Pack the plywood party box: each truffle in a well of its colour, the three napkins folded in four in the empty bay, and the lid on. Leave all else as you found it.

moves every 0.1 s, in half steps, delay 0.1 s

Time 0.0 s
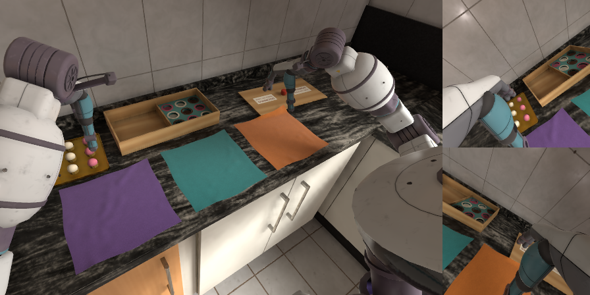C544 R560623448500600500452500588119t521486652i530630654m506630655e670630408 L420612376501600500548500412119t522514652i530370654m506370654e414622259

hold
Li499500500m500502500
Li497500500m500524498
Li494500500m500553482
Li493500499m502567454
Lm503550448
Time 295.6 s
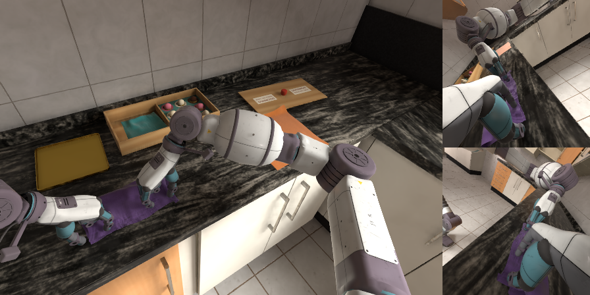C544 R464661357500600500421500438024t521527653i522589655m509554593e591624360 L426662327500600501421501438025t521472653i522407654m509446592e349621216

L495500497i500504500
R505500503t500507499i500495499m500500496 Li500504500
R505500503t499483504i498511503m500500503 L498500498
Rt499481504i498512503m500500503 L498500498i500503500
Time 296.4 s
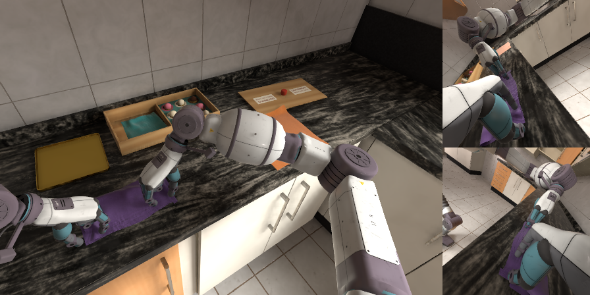C544 R466661358500600500421500438021t521529653i522587655m508554592e592624359 L425662326500600501421500438022t521472653i522413655m509446593e349621214

hold
L500498500
R500494500 L500488500
R500486500 L498476502
R500478500500500502500 L494468511i500499500
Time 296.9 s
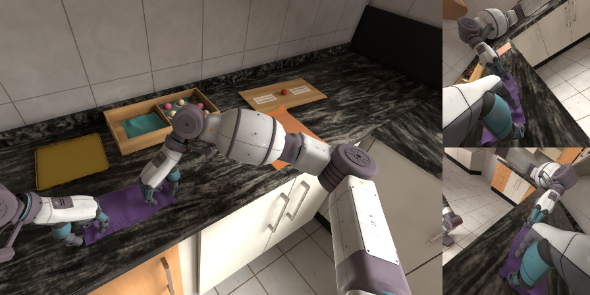C544 R466660358501600500421500438021t521529653i522587655m508554593e592624359 L425660326500600501421500438022t521472653i522413655m509446593e349621214

R498474498 L491466524e502482522
R495476495 L485474540e504484532
R492478491e493484504 L480482551e508492541
R488478490500502500500 L476486554500502500500e511496543
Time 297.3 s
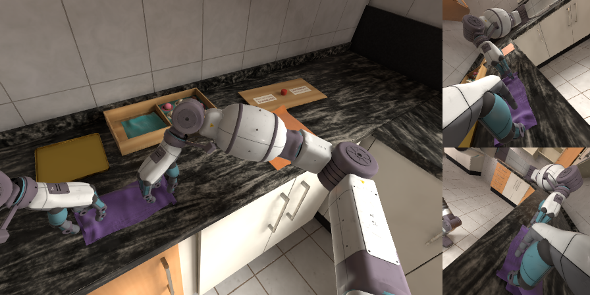C544 R465655357500600500421500438021t521529653i522587655m508554593e592623360 L423654333500600500421500438022t521472653i522413655m509446593e350618219

R485480487 L476488552e510496541
R487486484 L481490547e509496537
R489488486 L484492540
R492488489500502500500 L486492531
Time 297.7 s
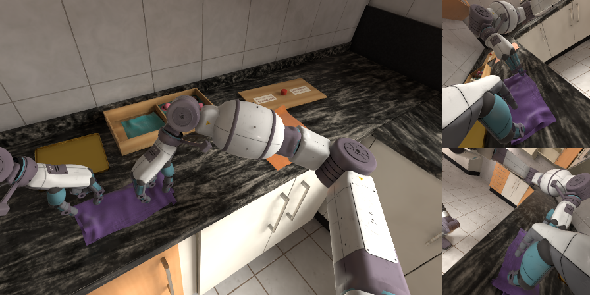C544 R462651355500600500421500439021t521529653i522587655m508554593e589620361 L418652343501600500421501439022t521472653i522413655m509446593e352617227

R495494493 L490494520500502502500
R495496497 L496496511
L499498504500500500500
R500500500 L500500500
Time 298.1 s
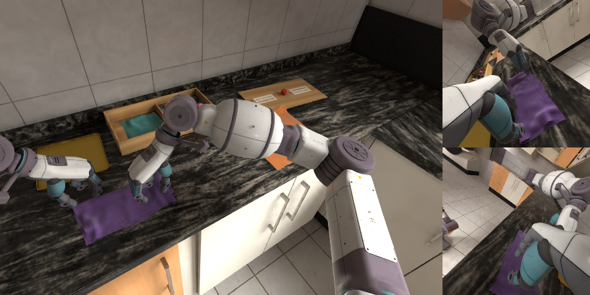C544 R461650353500600500420500440021t521529653i522587655m508554593e588619361 L416651347500600500420500440022t521472653i522413655m509445593e353617232

hold
hold
hold
R495502497 L505502507
R488506492 L511506514
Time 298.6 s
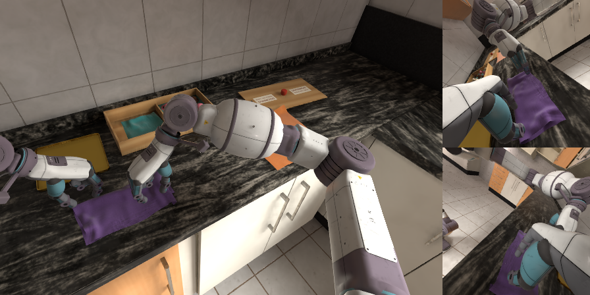C544 R461650353500600500420500440021t521529653i522587655m508554593e588619361 L416651347500600500420500440022t521472653i522413655m509445593e353617232

R481508487500502500500 L519508523500502500500
R478510484 L524510528
R476510482500502500500 L529510531500504500500
R474510483500504500500 L529510531e515498536
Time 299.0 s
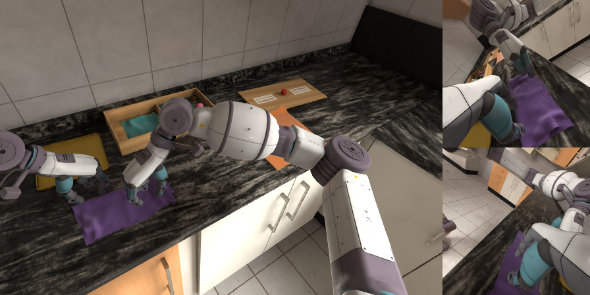C544 R458651351500600500420500440021t521529653i522587655m508554593e586620361 L420652352500600500420500440022t521472653i522413655m509445593e355618237

R475510485 L528510529
R476510482500502500500 L528510527502502500500
R476514482500502500500 L529514525
R477514486 L529514525500502502500
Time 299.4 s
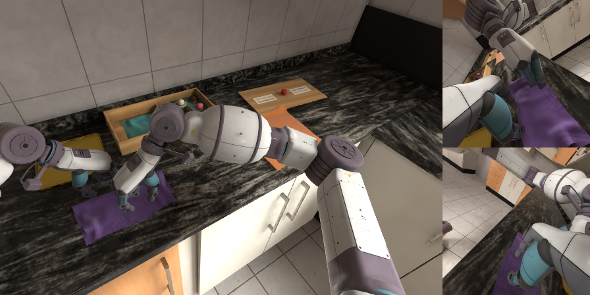C544 R452653347500600500419500442021t521529653i522587655m508554593e581620362 L426654358500600500419500442022t521472653i522413655m509445593e358618244

R479514488500502502500 L527514521500502502500
R484512489 L524512516500502500500
R488510492500502500500 L516510511
R491506494 L512506508502502500500e504496507
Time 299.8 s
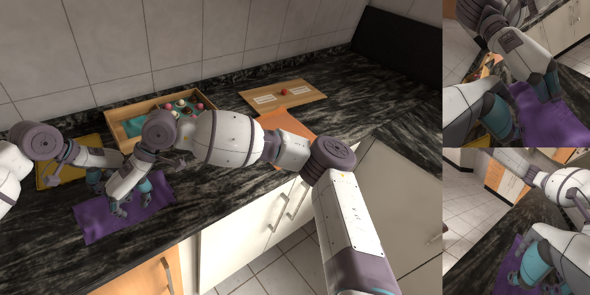C544 R448656345500600500418500443021t521529653i522587655m508554593e578621363 L432657362500600500418500443022t521472653i522413655m509445593e361620250

L507504505e500494502
Le500498502
R500500500
hold
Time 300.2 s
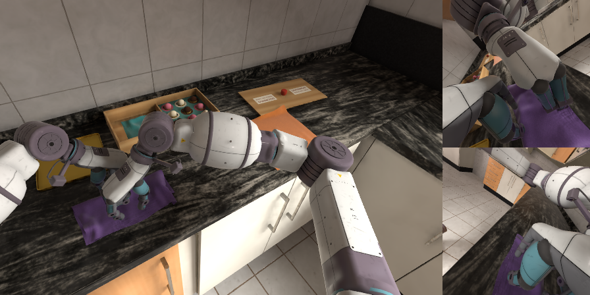C544 R446657344500600500417500444021t521529653i522587655m508554593e576621363 L434658364500600500417500444022t521472653i522413655m509445593e362619251

hold
R500508500 L498506500
R500514500 L500512500
R500516500 L500516500
R500516500 L500516500
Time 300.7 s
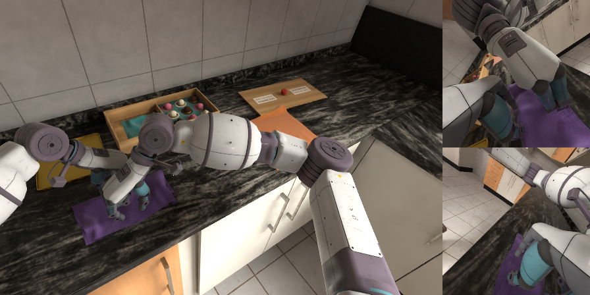C544 R446659344500600500417500444021t521529653i522587655m508554593e576622363 L434659364500600501417500444022t521472653i522413655m509445593e362620251

R500516500 L500514500i500501500
R500516500 L500514500t500495499i500505499m500500498
Lt501491499i501509499m500501496
L498506500t501490498i502510498
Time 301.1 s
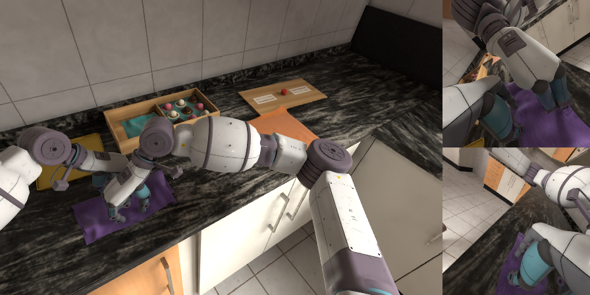C544 R446661344500600500417500444021t521529653i522587655m508554593e577624363 L434662364500600501417500444021t521471653i522413654m509445593e362622251

R500510502 Li501508499m500500496
Lt500498500i501503500m500500496
Lt499502501i499499501m500500496
Lm500500496
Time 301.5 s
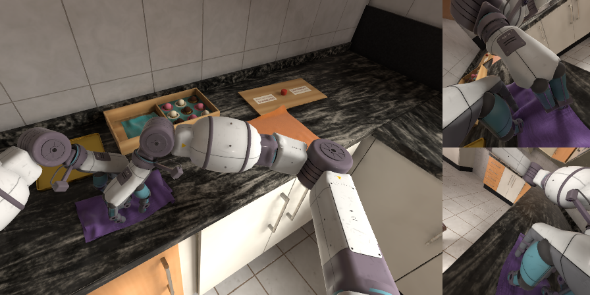C544 R446661344500600500417500444021t521529653i522587655m508554593e577624363 L434662363500600501417501444008t522462651i524422653m509446587e362622251

Lm500499497
Rt500503500i500497500 Lt500497500i500502500m500499500
Rt500505500i500495500 Lt500491498i501508498
Lt501485496i502514496m500500499
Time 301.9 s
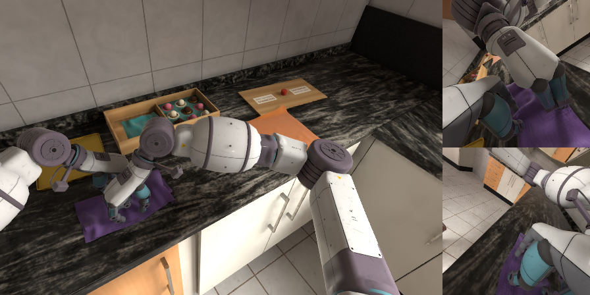C544 R446661344500600500417500444021t521529653i522587655m508554593e577624363 L434662363500600501417501444010t522463652i523421654m509445583e362622251

Rt501505500i501494500 Lt501487497i502513496m500500497
Rt501505500i501494500 Lt501491498i501509498m500500496
Rt500504500
Rt500504500i501494500 Lt501493498i501506498m500499497
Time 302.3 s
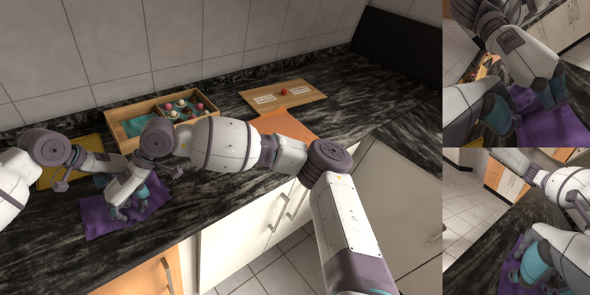C544 R446661344500600500417500444013t521534653i523582655m508554593e577624363 L433663363500600501417500444000t522452650i525432651m509445582e362622251

Rt500504500i501494500 Lt501492498i501507498
Rt500505500 Lt501491498i501508498
Rt500505500i500494500
Rt500505500i500495500 Lt501490497i502509497
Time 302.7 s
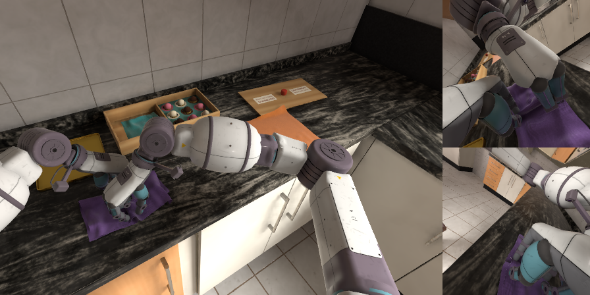C544 R446661344500600500417500444006t521538653i524575655m508554593e577624363 L433663363500600501417500444000t522452651i525432652m509444579e362622251

Rt500505500i501494500 Li502510497
R500512502t500505500i501493500
R500512502t500506499i500498499 Lt501489497
Rt500509498i501491497m500500499 Li501511496
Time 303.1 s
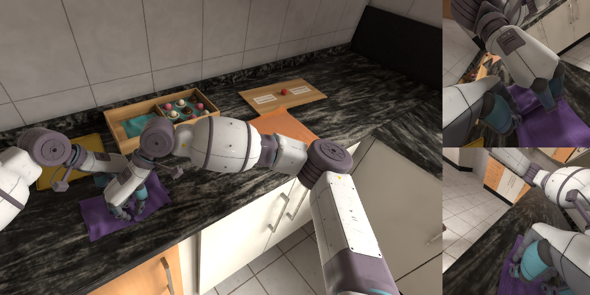C544 R446661344500600500417500444001t521541654i524572656m508554593e577624363 L434662363500600501417500444000t522452651i525432653m509444579e362622251

Rt502516495i503483494m500500496
Rt502522493i504476492 Lt501488496
Rt503521493m500500496 Li502512496
Ri503483493m500500496
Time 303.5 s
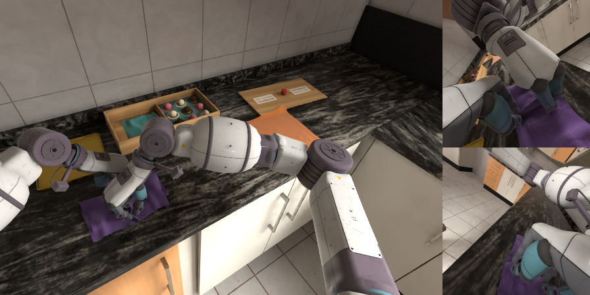C544 R446661344500600500417500444000t521547653i525567655m508554589e577624363 L434662363500600501417500444000t522452651i525432653m509444579e362622251

Rm500500496
Rm500500496
Rm500500496
Rm500500496 Lt501487496
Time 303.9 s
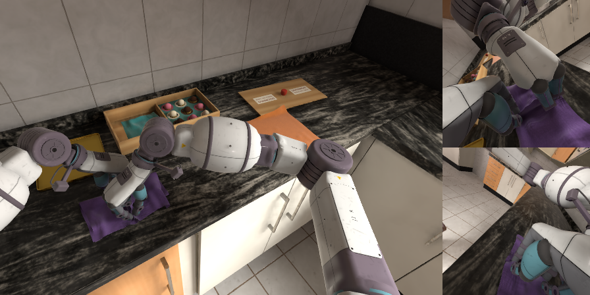C544 R446661344500600500417500444000t521547653i525567655m508554585e577624363 L434662363500600501417500444000t522452652i525432653m509444579e362622251

Rm500500496
Rm500501497
Li502513496
Rm500501498 Li502513495
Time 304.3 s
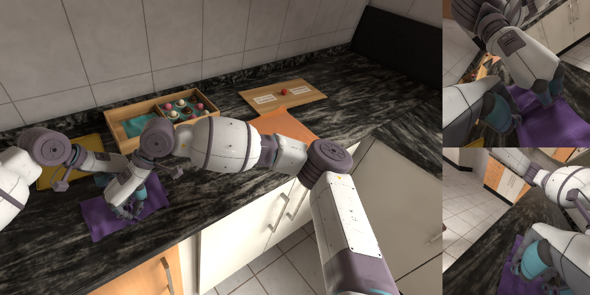C544 R446661344500600500417500444000t521547653i525567655m508555580e577624363 L434662363500600501417500444000t522452652i525432654m509444579e362622251

hold
Lt501486495i502513495
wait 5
R500498502 L498494502
R500484502 L498480502
R500472500 L500470502
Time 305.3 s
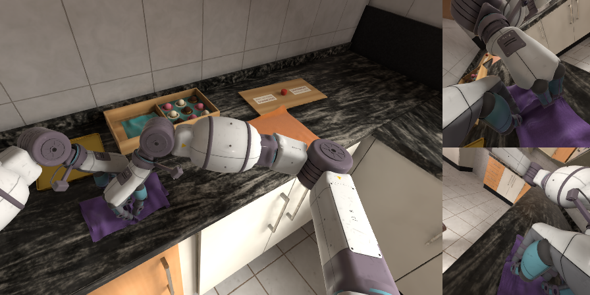C544 R446661344500600500417500444000t521547653i525567655m508556578e577624363 L434662363500600501417500444000t522452652i525432654m509444579e362622251

R500466500 L500468500
R500466498 L500468498
R500470500 L500470500e500480502
R500482500 L500482500
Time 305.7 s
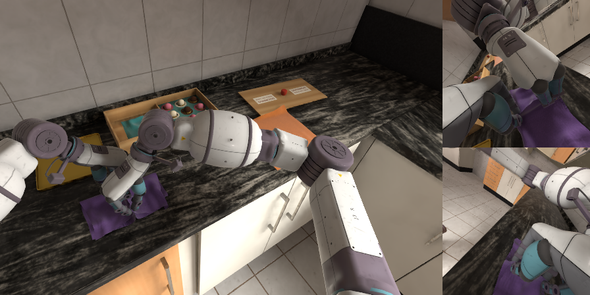C544 R446655344500600500417500444000t521547653i525567655m508556578e576621363 L433655364500600501417500444000t522452652i525432654m509444579e362619252

hold
hold
hold
R500482500 L500482500
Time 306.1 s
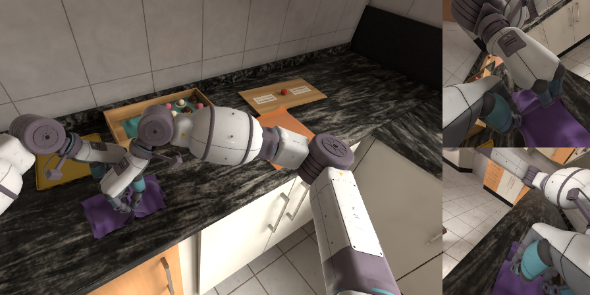C544 R446652344500600500417500444000t521547653i525567655m508556578e576619363 L434653364500600501417500444000t522452652i525432654m509444579e362617252

R500464500 L500464500
R500456500 L500456500
R500458500 L500458500
R500458500e496472501 L500458500e503474505
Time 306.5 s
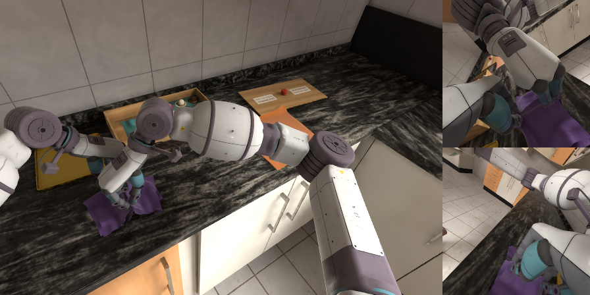C544 R446646344500600500417500444000t521547653i525567655m508556578e575617363 L433647364500600501417500444000t522452652i525432654m509444579e362615252

R500462500 L500460500
R500476500 L502474500
hold
hold
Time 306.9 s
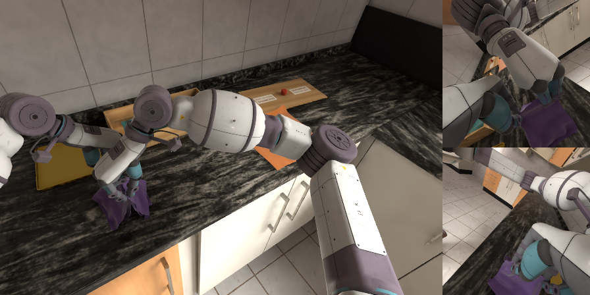C544 R447638344500600500417500444000t521547653i525567655m508556578e574612363 L434639363500600501417500444000t522452652i525432654m509444579e363611253

hold
R500500500
hold
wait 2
R500490500 L498490500
